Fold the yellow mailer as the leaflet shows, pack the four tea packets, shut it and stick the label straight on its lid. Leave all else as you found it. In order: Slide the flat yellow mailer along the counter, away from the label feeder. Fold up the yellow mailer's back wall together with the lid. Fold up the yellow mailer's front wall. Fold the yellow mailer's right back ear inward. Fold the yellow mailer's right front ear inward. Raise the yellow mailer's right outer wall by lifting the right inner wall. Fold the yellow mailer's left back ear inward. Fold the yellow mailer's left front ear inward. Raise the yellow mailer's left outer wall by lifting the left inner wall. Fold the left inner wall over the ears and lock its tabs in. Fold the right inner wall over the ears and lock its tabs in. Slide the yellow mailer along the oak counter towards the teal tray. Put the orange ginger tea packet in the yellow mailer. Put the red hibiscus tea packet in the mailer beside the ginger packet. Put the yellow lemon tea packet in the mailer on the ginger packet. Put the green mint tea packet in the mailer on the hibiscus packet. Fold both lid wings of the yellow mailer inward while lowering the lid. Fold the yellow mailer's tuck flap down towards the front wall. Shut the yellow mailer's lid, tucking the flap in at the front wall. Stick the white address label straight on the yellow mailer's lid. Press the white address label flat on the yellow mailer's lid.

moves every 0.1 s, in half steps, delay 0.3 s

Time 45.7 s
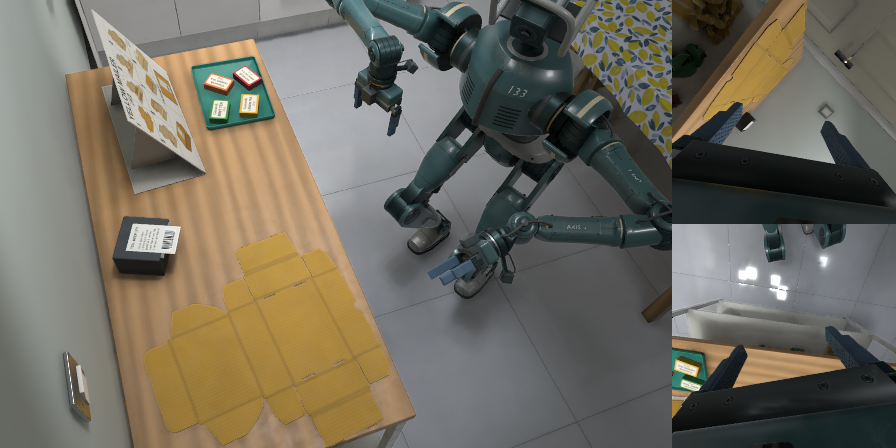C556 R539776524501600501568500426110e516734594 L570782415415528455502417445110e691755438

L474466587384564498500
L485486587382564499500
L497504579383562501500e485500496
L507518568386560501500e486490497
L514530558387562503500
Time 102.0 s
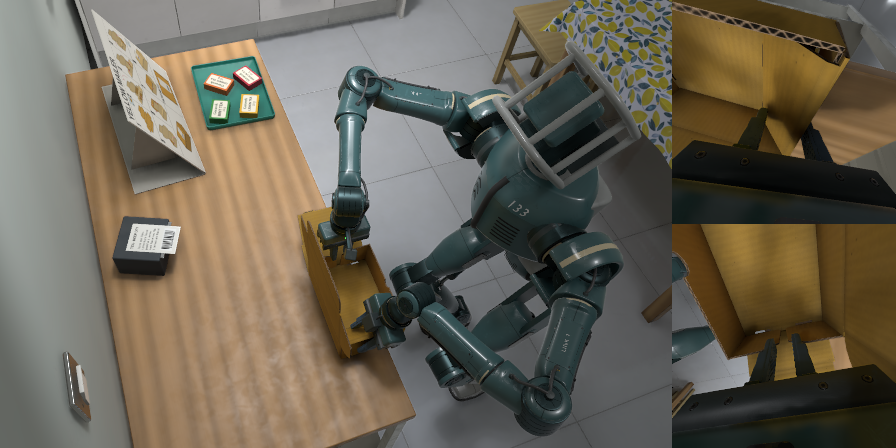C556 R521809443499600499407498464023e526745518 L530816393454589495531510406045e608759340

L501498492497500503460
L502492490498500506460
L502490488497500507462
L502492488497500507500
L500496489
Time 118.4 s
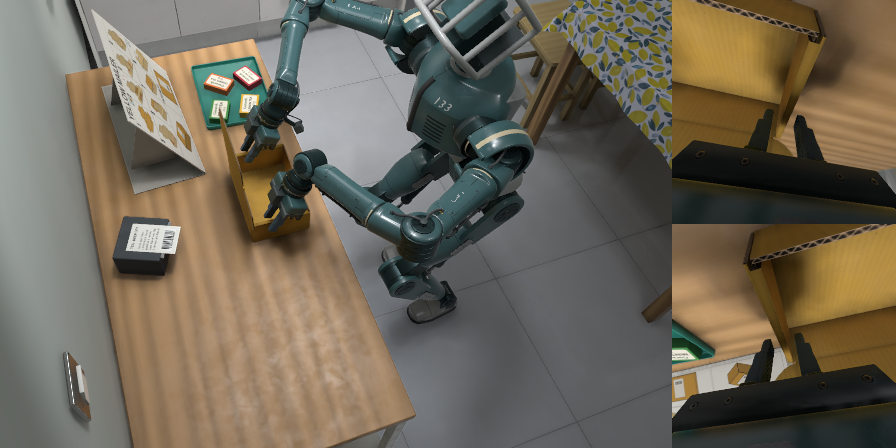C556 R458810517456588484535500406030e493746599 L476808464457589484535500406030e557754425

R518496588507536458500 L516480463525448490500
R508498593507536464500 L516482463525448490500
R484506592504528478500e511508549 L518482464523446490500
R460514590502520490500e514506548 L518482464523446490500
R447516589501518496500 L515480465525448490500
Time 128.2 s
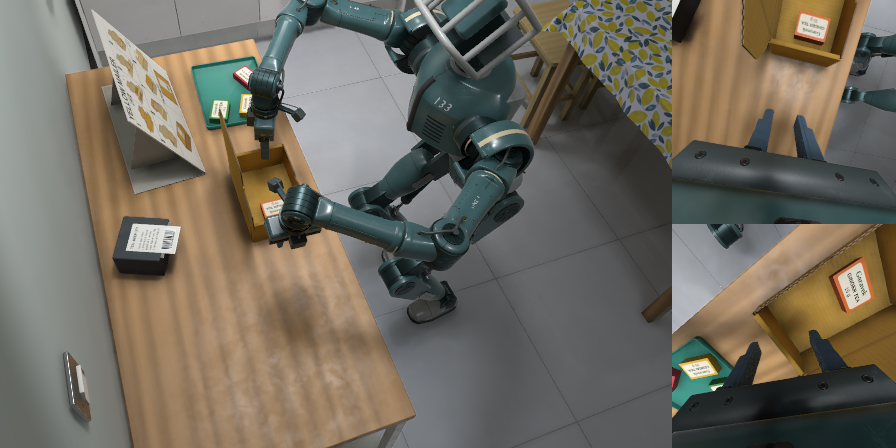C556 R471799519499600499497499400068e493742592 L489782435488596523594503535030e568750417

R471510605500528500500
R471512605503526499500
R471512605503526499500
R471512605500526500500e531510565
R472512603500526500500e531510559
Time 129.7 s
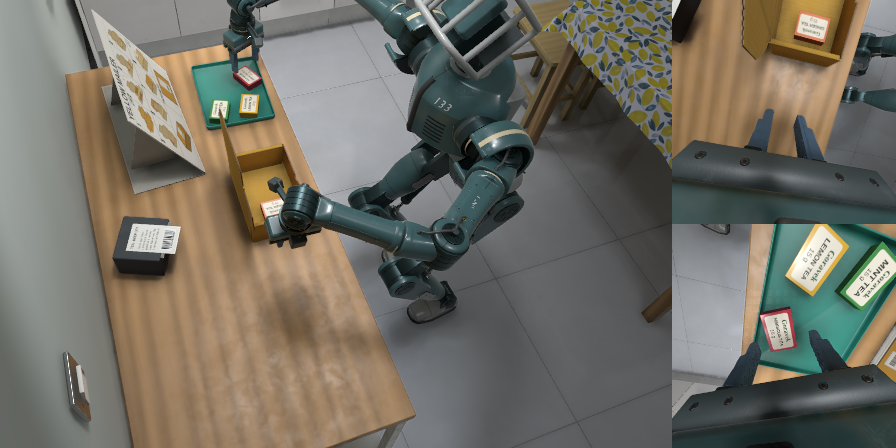C556 R449807601499600499431499427068e512752643 L489782435488597523594504535030e568750417

hold
hold
R502520501
R503542503
R502556505
R500558504500498500500
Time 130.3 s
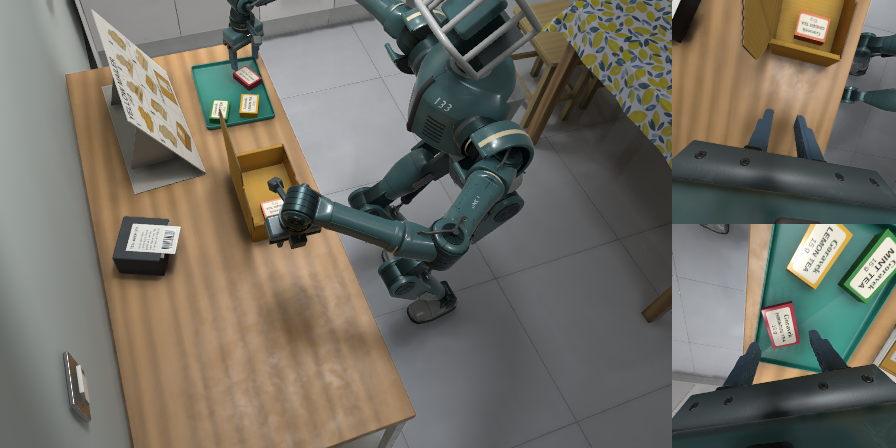C556 R449807602499600499430499428068e513752643 L489782435488597523594504535030e568750417

R501552503
R500540500
R500522500
R500520500500500500495
hold
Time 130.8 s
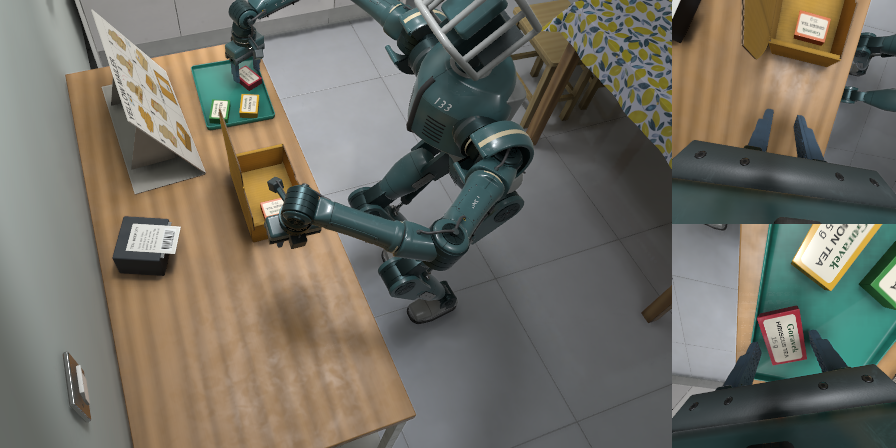C556 R449820603499600499431499428068e512756644 L489782435488597523594504535030e568750417

R501520498497500501495
Re505496504
R499518497495500502495
hold
R500498500499500504495
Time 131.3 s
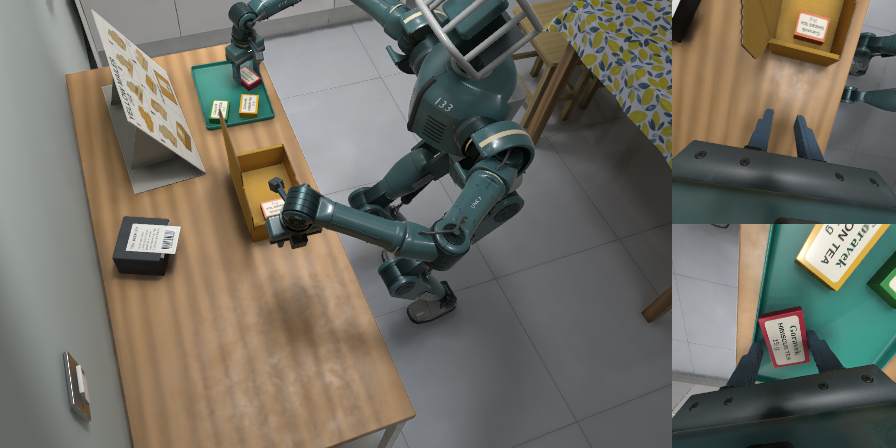C556 R449821603500600501431501428062e512756643 L489782435488596523594504535030e568750417

R498498499499500502500
R498500499500500500495
hold
R500498500500500500495
hold
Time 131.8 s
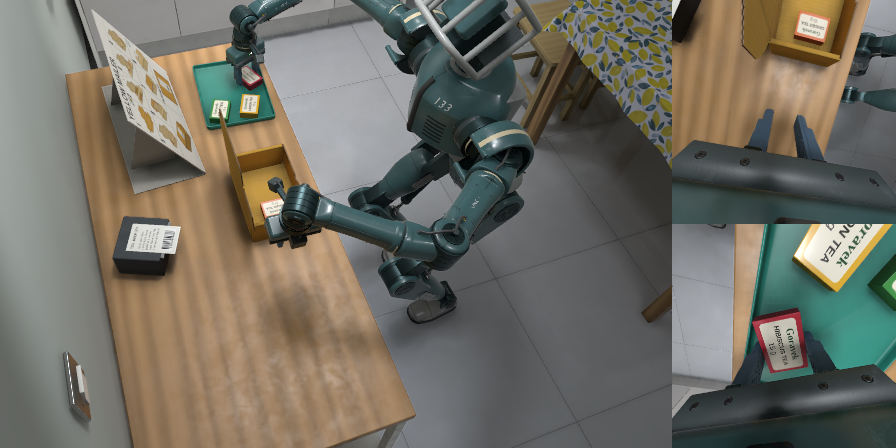C556 R449823603499600500431499427052e512756643 L489782435488597523594504535030e568750417

hold
hold
R500478500
R502454494500502500500
R509442469500504500500
R516446442500506500500
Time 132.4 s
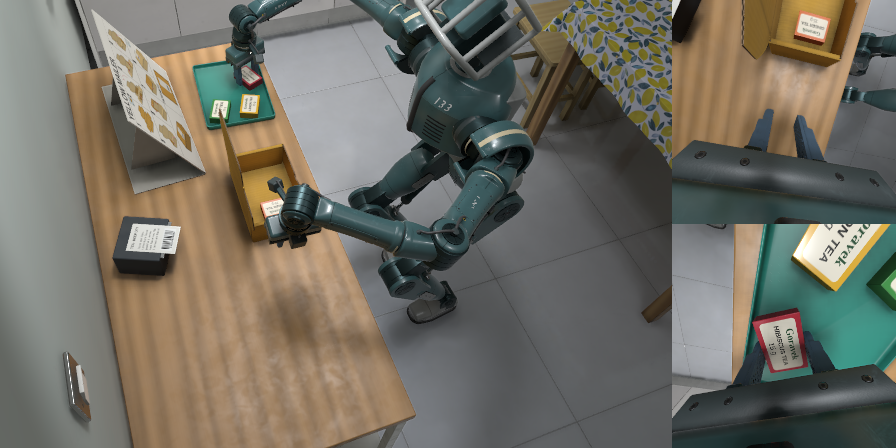C556 R449823603500600500431500428051e512756643 L489782435488597523594504535030e568750417

R520456418500508500500
R525468405500510500500
R527474401500512500500
R526474398498512499500e472476455
R524476402498510499500e470474448
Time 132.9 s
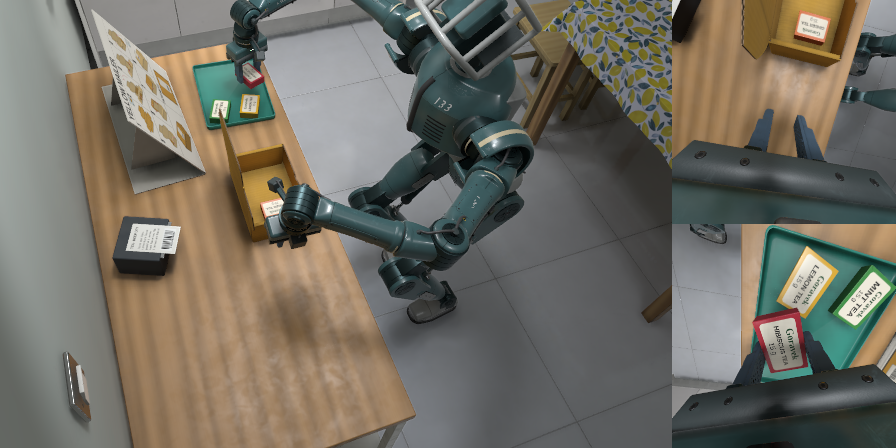C556 R453809589499600500427499431051e510752640 L489782435488597523594503535030e568750417

R526476403498510499500e472476444
R527474401498510499500e472476438
R525474400500510500500
R525476400500512500500
R525480400498512499500
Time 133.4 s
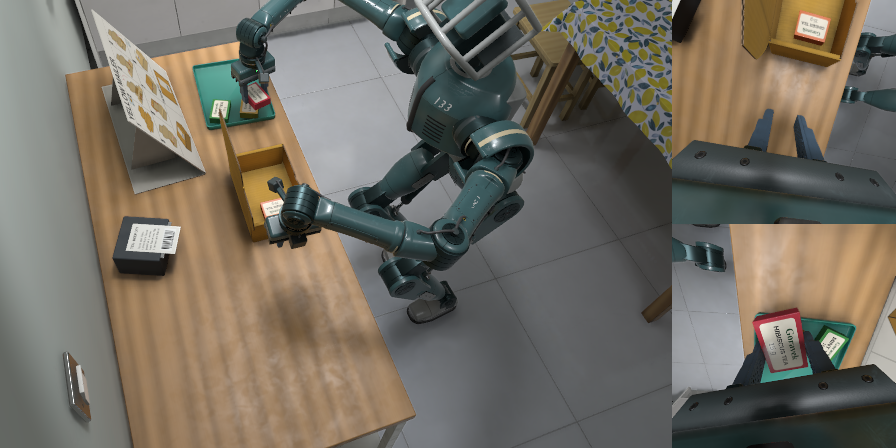C556 R460802561500600500420499440051e502746627 L489783435488597523594503535030e568750417

R523488400497514501500
R521496399499516502500
R519504398500518500500e490490408
R519508398498518499500e493494405
R519512400498518499500e498502409
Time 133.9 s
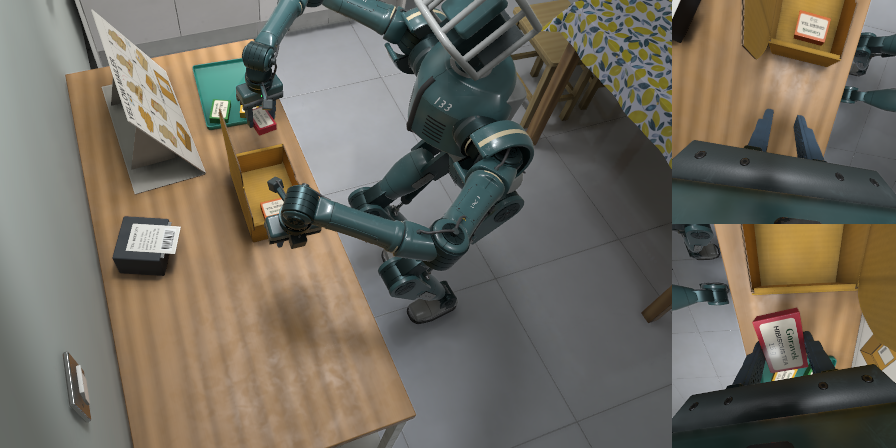C556 R467797534499600499413499450051e495741606 L489782435488597523594504535030e568750417

R516524408500518500500
R509556437499512502500
R504586472
R500588494
R501574498
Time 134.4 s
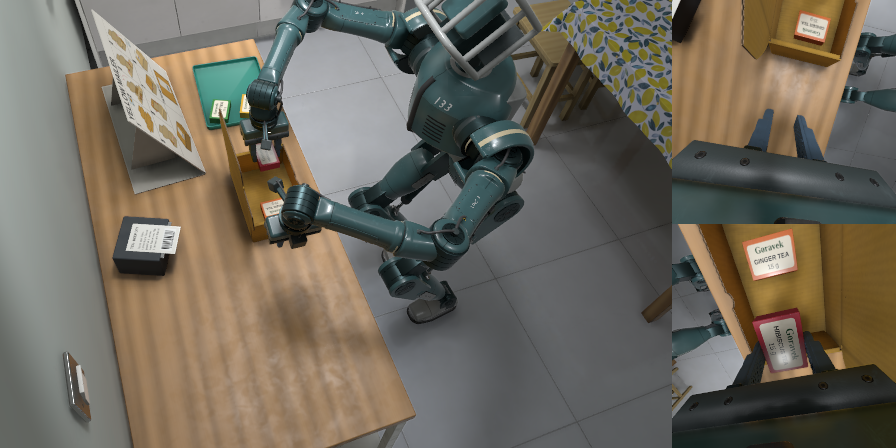C556 R472802507500600500406500465051e494741581 L489782435488597523594504535030e568750417

R500554500500500500500
R500534500500500500513
R497516501
hold
hold
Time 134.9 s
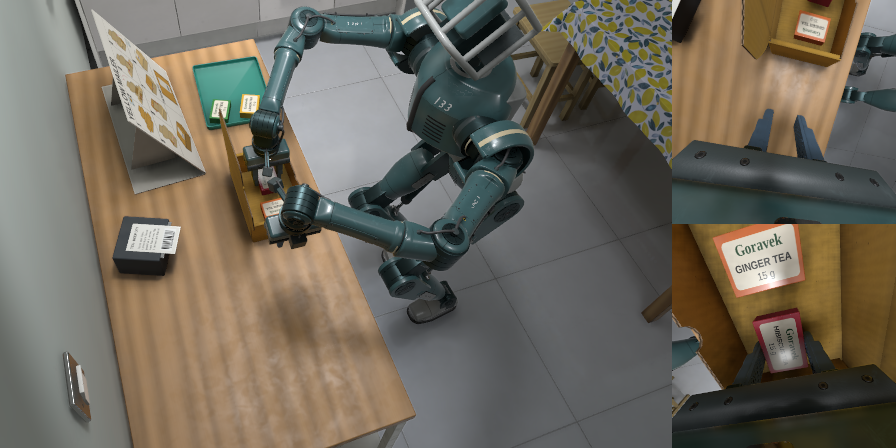C556 R472822505499600500406499466051e492751577 L489782435488597523594504535030e568750417

hold
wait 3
R502476501
R502448501
R500422500
R499410504500500500504
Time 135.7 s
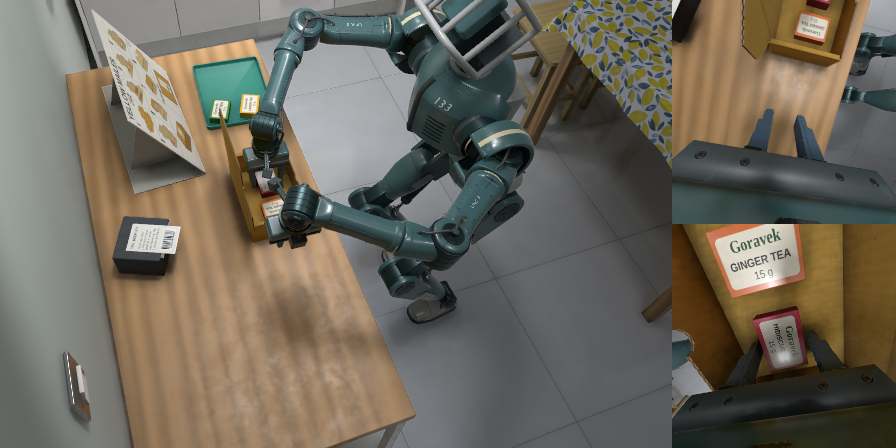C556 R472823505499600499406499466064e492752576 L489782435488597523594504535030e568750417

R495420530500504500500e508454531
R489442562500506500500
R485470586500506500500
R482488598501506498500
R480496604501508498500
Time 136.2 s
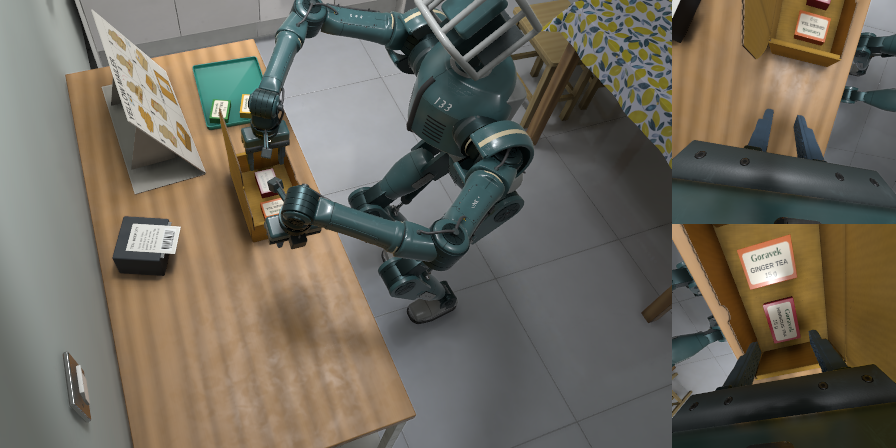C556 R472805506499600499406499466068e494742580 L489782435488597523594503535030e568750417

R480500604500510500500
R477506600500512500500
R473512599500514500500e519506575
R471518598503516499500
R470520598501518498500
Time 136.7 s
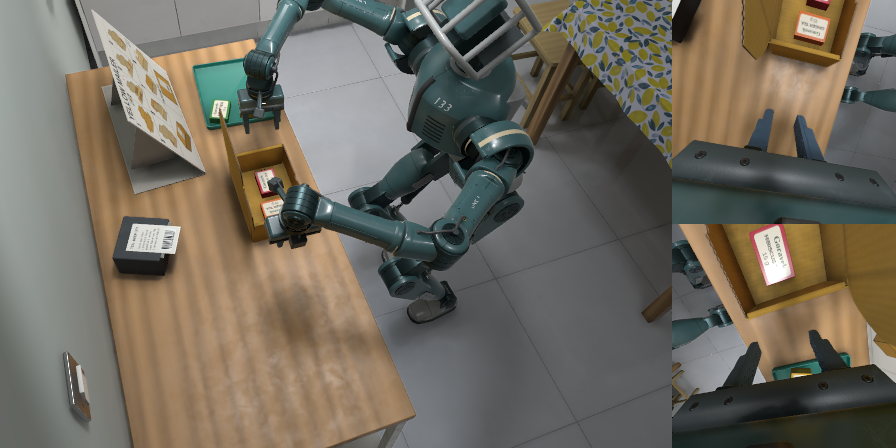C556 R467799534499600499403499474068e495740605 L489782435488596523594504535030e568750417

R468522597500518500500
R469522593500518500500
R474518574502516501500
R482512553502512501500
R492506527
